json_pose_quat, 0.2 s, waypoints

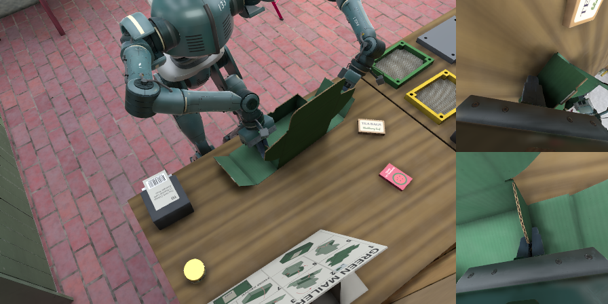R 514 -72 22, 42 1 -91, 1 -100 -1, 3. L 494 264 21, 2 -62 -79, 37 -72 58, 0. Base. Camera 970 -435 957, -49 24 -84, 57 82 -9
{"right": {"position": [0.514, -0.072, 0.022], "rotation": [0.005, -0.977, -0.004, -0.214], "gripper": 0.003}, "left": {"position": [0.494, 0.264, 0.021], "rotation": [0.323, 0.927, 0.184, -0.053], "gripper": 0.000}, "base": [0.000, 0.000, 0.000]}

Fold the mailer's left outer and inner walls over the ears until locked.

{"right": {"position": [0.513, -0.071, 0.015], "rotation": [0.002, -0.975, -0.001, -0.223], "gripper": 0.000}, "left": {"position": [0.492, 0.256, 0.033], "rotation": [0.316, 0.929, 0.185, -0.053], "gripper": 0.014}}
